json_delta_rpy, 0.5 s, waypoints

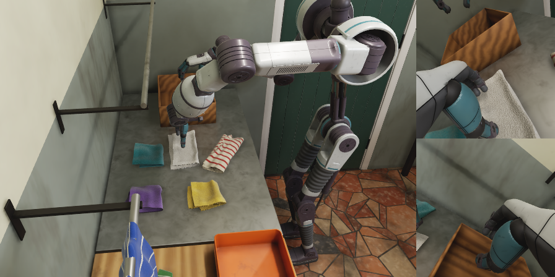R 609 -313 1035, 34 0 -94, 94 0 34, 45, tips 21 25 153, 30 90 155, 6 91 155. L 666 -52 862, 1 -2 -100, -6 100 -2, 76, tips 21 -10 153, 30 -106 154, 6 -106 154. Base. Camera 666 1351 1913, -7 -79 -60, -100 10 -1

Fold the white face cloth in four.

{"right": {"position": {"x": 0.0, "y": 0.2, "z": -0.6}, "rotation": {"roll": -0.1, "pitch": 0.0, "yaw": 0.0}, "thumb": {"thumb_x": -0.3, "thumb_y": 0.0, "thumb_z": 0.0}}, "left": {"position": {"x": -9.3, "y": 8.3, "z": -22.5}, "rotation": {"roll": 0.0, "pitch": 0.0, "yaw": 0.1}, "grip": 0.64, "thumb": {"thumb_x": 0.1, "thumb_y": 0.3, "thumb_z": 0.0}, "index": {"index_x": 0.0, "index_y": -0.2, "index_z": 0.0}, "middle": {"middle_x": 0.0, "middle_y": -0.2, "middle_z": 0.0}}, "base": {"forward": 0.1, "left": 0.0, "turn_left": 0.0}}
